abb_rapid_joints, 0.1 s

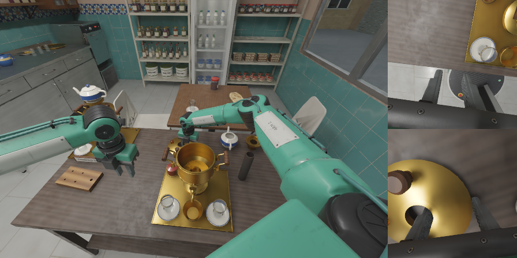R joints 82 30 -118 57 -78 59 71, 723 -315 736, 0 0 -100, -71 -70 0, 63. L joints 90 23 -88 109 90 -92 -130, 500 22 991, 0 1 -100, -58 -82 -1, 33. Torso joints 633. Base. Head -27 40. Camera 132 -40 1433, 68 -35 -65, -46 -89 0
T_ROB_R: MoveAbsJ [82.0,29.8,-118.4,57.0,-77.8,58.7,71.3], vmax, fine, tool0;
T_ROB_R: g_MoveTo 62.7;
T_ROB_L: MoveAbsJ [89.6,23.1,-88.3,108.7,89.6,-91.9,-129.6], vmax, fine, tool0;
T_ROB_L: g_MoveTo 32.6;
Set_torso [632.9];
Set_base [0.0,0.0,0.0];
Set_head [-27.5,40.1];

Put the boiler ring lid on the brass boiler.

T_ROB_R: MoveAbsJ [82.3,30.0,-118.4,57.3,-77.8,58.9,71.5], vmax, fine, tool0;
T_ROB_R: g_MoveTo 48.6;
